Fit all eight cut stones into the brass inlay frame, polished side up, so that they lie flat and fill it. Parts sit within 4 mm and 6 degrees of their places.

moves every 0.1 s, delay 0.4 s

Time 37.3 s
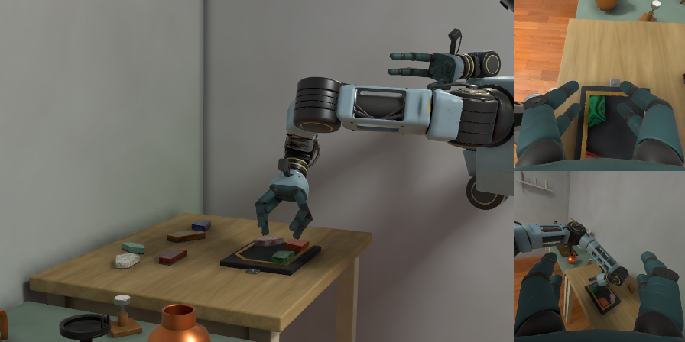C509 R589512659414507449449477583112t519434631i519566631m481566631r481434631e643584679 L513596626477576439406500535055t519536632i519464631m481464631r481535631e530528587

B509560462
B510562460
B510562459
B510561460
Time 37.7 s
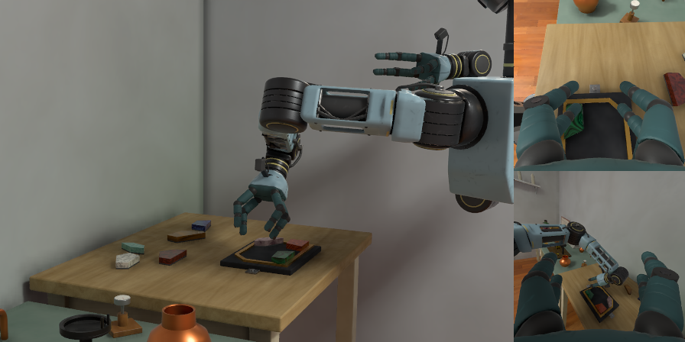C509 R577512653410507456456477587112t519434631i519566631m481566631r481434631e635584670 L499597626472576441410500543055t519536632i519464631m481464631r481535631e515528587

B510559462
B509554465
B507548469
B506540474
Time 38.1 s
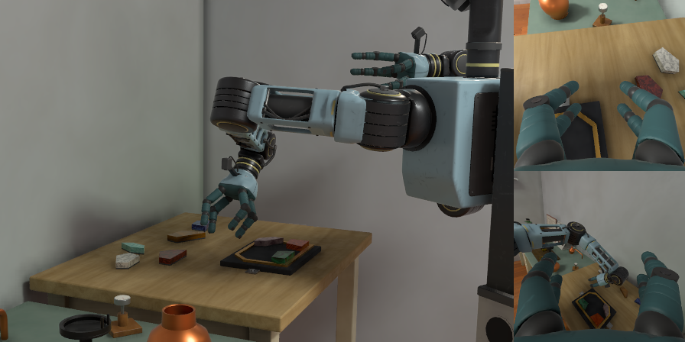C509 R561512646406507467466477591112t519434631i519566631m481566631r481434631e621584657 L480597629465576445415500553055t519536632i519464631m481464631r481535631e492528588

B505531480
B503521486
B501511493
hold
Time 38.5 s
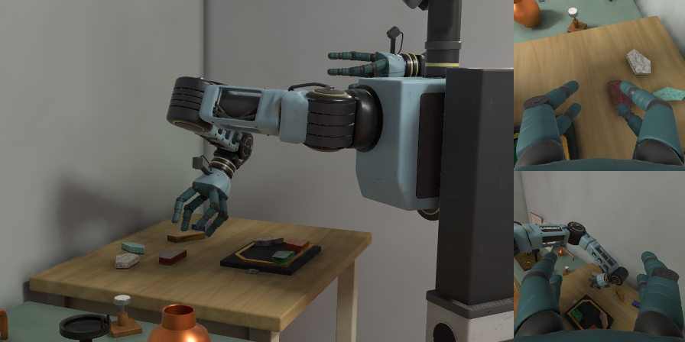C509 R547513643403508477476477594112t519434631i519566631m481566631r481434631e607584647 L465597634460576449421500561055t519536632i519464631m481464631r481535631e472528592

hold
hold
hold
hold
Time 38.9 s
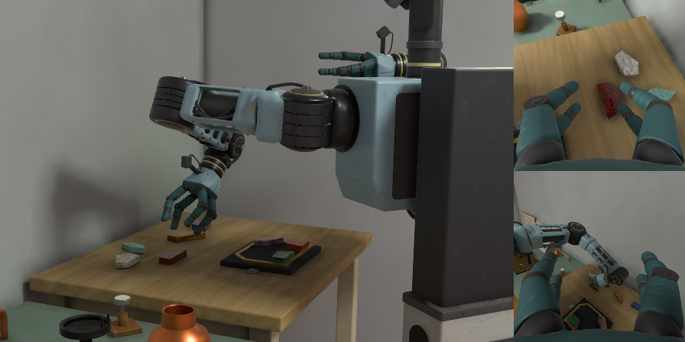C509 R542512642402507480479477595112t519434631i519566631m481566631r481434631e601584643 L460597636458576450423500564055t519536632i519464631m481464631r481535631e464528595

hold
hold
hold
L502499504500504500500
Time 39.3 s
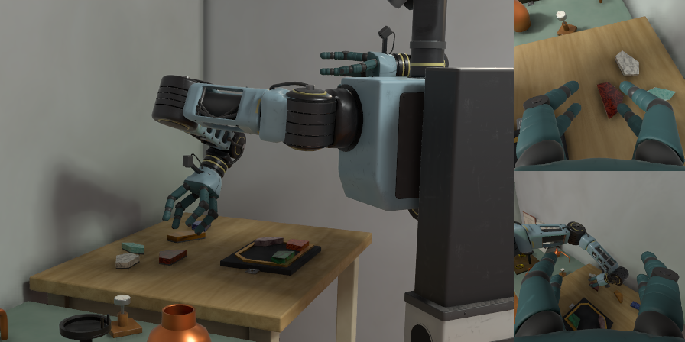C509 R543512642402507480479477595112t519434631i519566631m481566631r481434631e601584643 L461597636458576450423500564055t519536632i519464631m481464631r481535631e464528594

L501500509500510500500
L502501519500519500500
L502501528500528501500
L503501538500538501500
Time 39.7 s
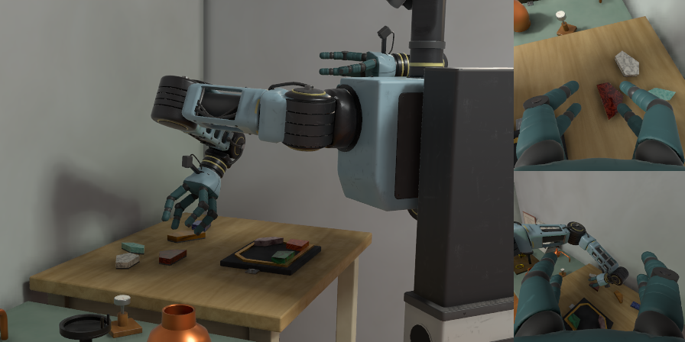C509 R542512642402507480479477595112t519434631i519566631m481566631r481434631e601584643 L460597636458576450423500564055t519536632i519464631m481464631r481535631e464528594

L503501545500545501500
L503502550500549501500
L504501551500551502500
L504501552500552502500
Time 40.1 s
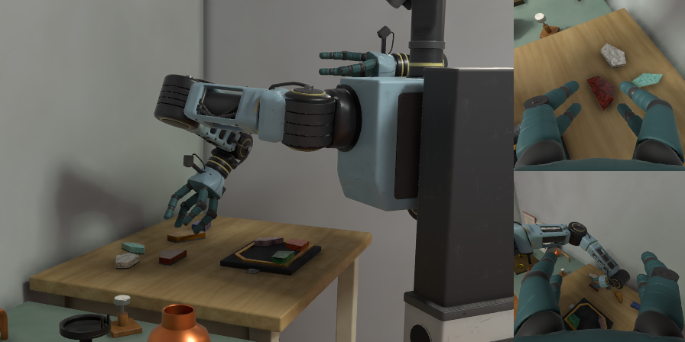C509 R542512642402507480479477595112t519434631i519566631m481566631r481434631e601584643 L460597643448576460439500579055t519536632i519464631m481464631r481536631e465527597

L504501552500552502500e499492497
L504501552501552501500e497492494
L504501551501553501500
L505501551501553501500
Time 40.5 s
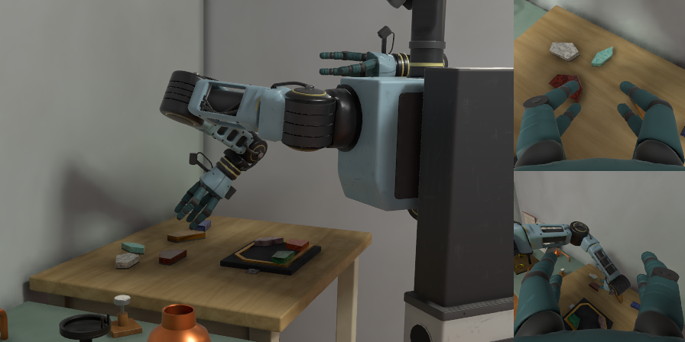C509 R542512642402507480479477595112t519434631i519566631m481566631r481434631e601584643 L460598659434575492489500599055t519536632i519464631m481464631r481536631e467526600

L505501551502553501500
L505501551502552500500
L505501550502552500500e495510494
L505501547502550500500e499511501
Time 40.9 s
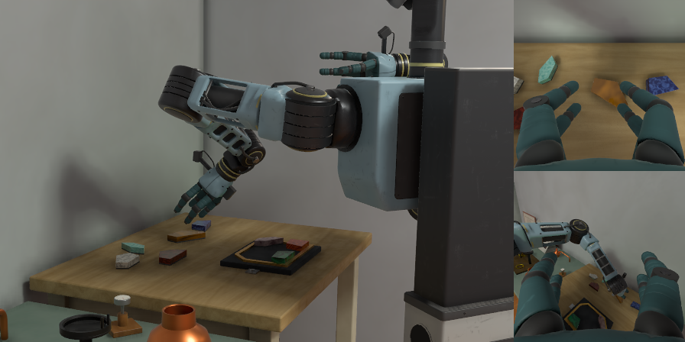C509 R542512642402507480479477595112t519434631i519566631m481566631r481434631e601584643 L462599677440574530545501589055t519536632i519464631m481464631r481536631e467523599

L504502544502547500500
L503502540503543500500
L502503539504539500500
L502504535504534500500
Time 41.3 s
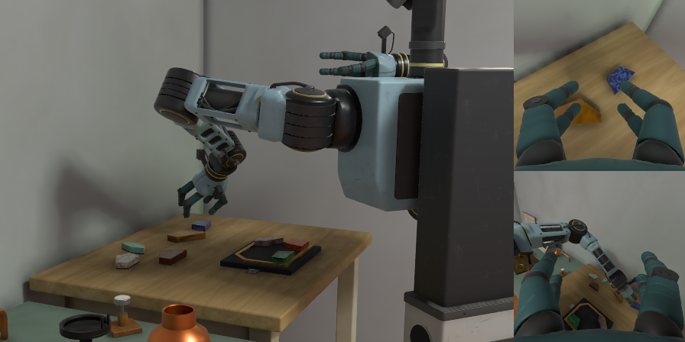C509 R542512642402507480479477595112t519434631i519566631m481566631r481434631e601584643 L464600695466574558587501550055t519536632i519464631m481464631r481536631e465524597

L501508527504527500500
L501511518503520499500
L501511510502513499500
L502508505
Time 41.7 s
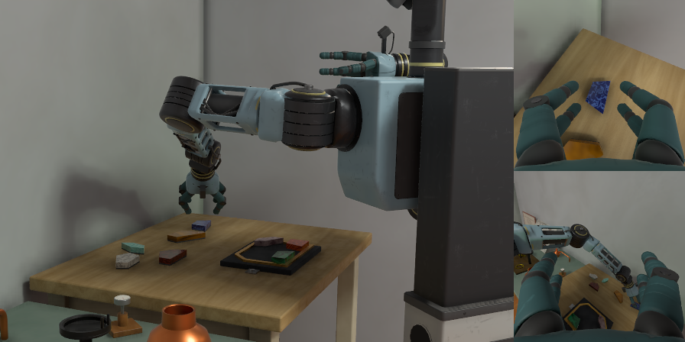C509 R542512642402507480479477595112t519434631i519566631m481566631r481434631e601584643 L466602709497574567600501504055t519536632i519464631m481464631r481536631e467529600

L502504502501504500500
hold
hold
hold
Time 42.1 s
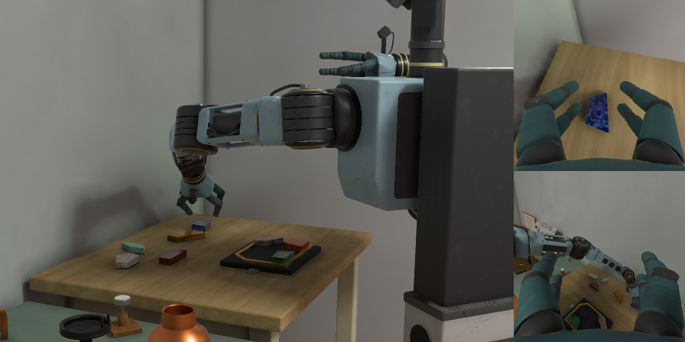C509 R542512642402507480479477595112t519434631i519566631m481566631r481434631e601584643 L466605715513573568598500481055t519536632i519464631m481464631r481536631e472542605

hold
L499500497500498500500t500498500i500502500m500502500r500498500
L497502495500497500500t500495499i500508499m500508499r500492499
L497505495t500498500i500504500m500504500r500496500
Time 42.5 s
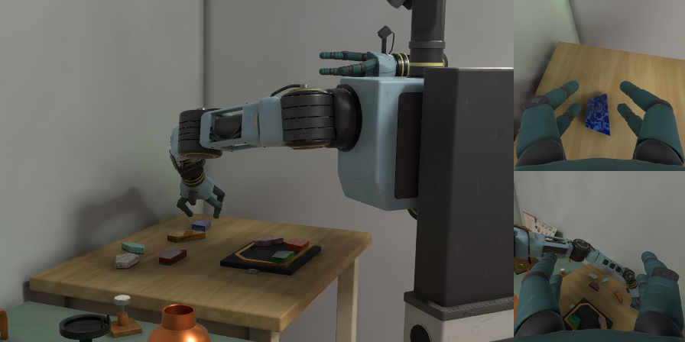C509 R542512642402507480479477595112t519434631i519566631m481566631r481434631e601584643 L466606716514572568598500479055t519536632i519464631m481464631r481536631e473544606

L499508496500498500500t500501500i500499500m500499500r500501500
L500511497
L501512498
L501510499
hold
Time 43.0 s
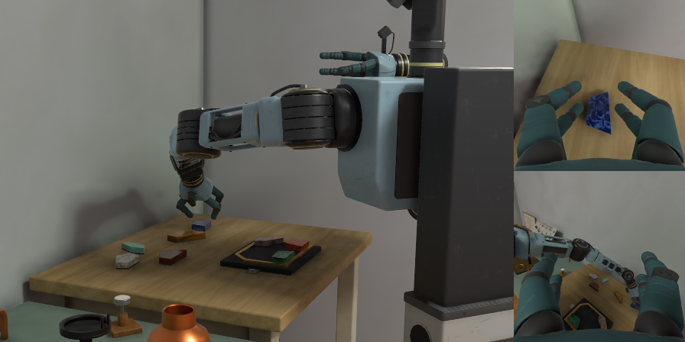C509 R542512642402507480479477595112t519434631i519566631m481566631r481434631e601584643 L465607715513572568598500481047t519532631i519469631m481469631r481531631e473544605

L501503499
hold
hold
hold
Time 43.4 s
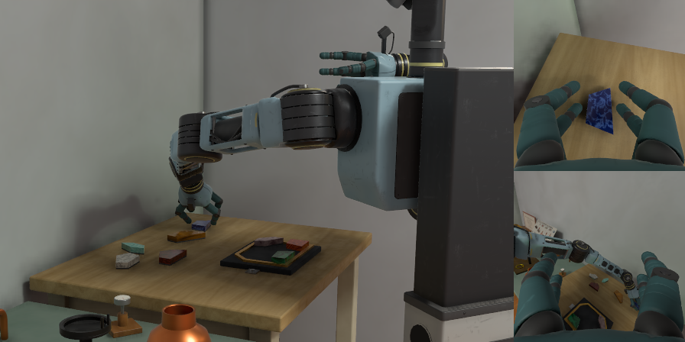C509 R542512642402507480479477595112t519434631i519566631m481566631r481434631e601584643 L465611714513572568598500482052t519534631i519466631m481466631r481534631e474546606

Lt500494500i500506500m500506500r500494500
Lt500497500i500505500m500505500r500495500
Lt500485497i500523495m500523495r500477495
Lt500495500i500505500m500505500r500495500
Lt500496501i500503501m500498501r500502501
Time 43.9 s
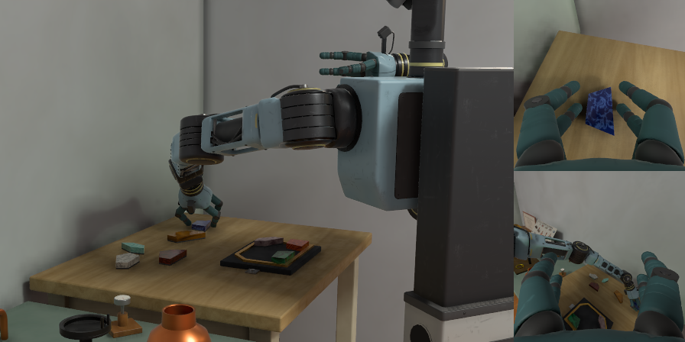C509 R542512642402507480479477595112t519434631i519566631m481566631r481434631e601584643 L465612714512572568598500482052t519534631i519466631m481466631r481534631e474547606

Lt500494499i500509498m500513497r500487497
Lt500481493i500528488m500531488r500469488
Lt500477489i500535480m500539480r500461480
L502497499t500507502i500489503m500502500r500498500
